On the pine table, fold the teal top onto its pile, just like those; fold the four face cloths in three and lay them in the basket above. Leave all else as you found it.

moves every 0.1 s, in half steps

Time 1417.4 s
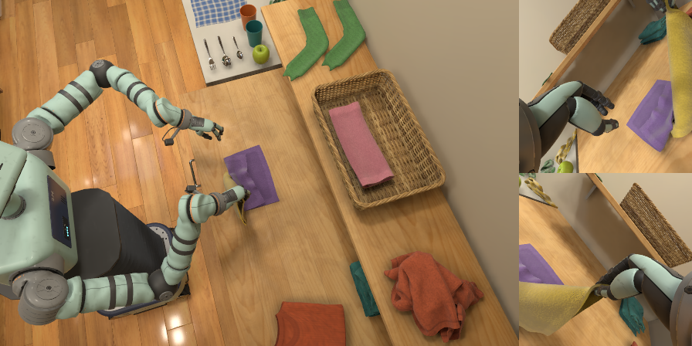C568 R477770339522597512585475546000t513532605i518540605m507544607e417782276 L451777395526596500404526500023t511480604i520443607m503445606e360749443

L449526496499516497500t501503500i498496499
L451530493499518497500i498500499
L451534486499520497500t501499500
L453536483499520497500
L456538480500520500500
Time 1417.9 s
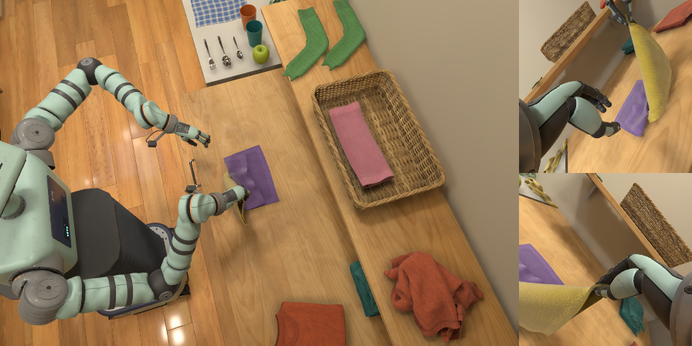C568 R477771339522597512586475546000t513532605i518540605m507544607e417782276 L438786393529596495406529517029t512482604i518440606m503440606e347753448

L460540477500520500500
L465542475499522497500t500499501i500501500m501500500
L470542475499522497500
L472540474500520500500i500501499
L477538474500518500500
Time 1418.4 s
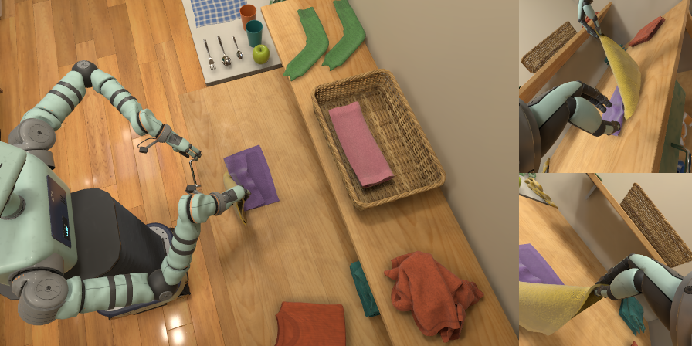C568 R477771339522597512586475546000t513532605i518540605m507544607e417782276 L429797387529595489411531533028t512481605i518440606m504440606e341758449

L482532476498516499500
L488518483
L494504493500502500500
hold
hold
